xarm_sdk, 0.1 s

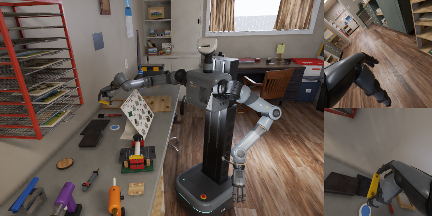R 633 -428 1035, 13 -15 -98, 53 -82 20, 50, tips 17 2 124, 28 92 126, 6 45 64, -14 42 57. L 240 435 634, 0 0 -100, -71 -70 0, 96, tips 17 13 122, 29 -106 123, 6 -107 125, -18 -107 121. Base. Camera 1055 927 1568, -51 -76 -41, -82 57 -4
right.set_servo_cartesian([632.6, -427.6, 1035.2, 168.7, -1.5, 33.3])
right.set_gripper_position(445)
right.move_thumb(17.0, 1.5, 124.0)
right.move_index(27.7, 92.1, 125.8)
right.move_middle(5.6, 44.6, 63.5)
right.move_ring(-13.5, 42.5, 56.6)
left.set_servo_cartesian([240.1, 435.4, 633.8, 179.8, -0.1, -45.3])
left.set_gripper_position(850)
left.move_thumb(16.9, 12.7, 121.9)
left.move_index(29.1, -106.0, 123.5)
left.move_middle(5.6, -106.9, 124.6)
left.move_ring(-18.0, -107.0, 121.0)
base.move(0.0, 0.0, 0.0)

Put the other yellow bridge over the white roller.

right.set_servo_cartesian([649.7, -370.0, 1016.9, 170.3, -0.8, 37.8])
right.set_gripper_position(310)
right.move_thumb(18.9, 15.7, 124.8)
right.move_index(26.7, 77.9, 126.5)
right.move_middle(5.6, 44.7, 63.6)
right.move_ring(-13.3, 41.7, 57.3)
left.set_servo_cartesian([240.1, 435.4, 633.7, 179.8, -0.1, -45.3])
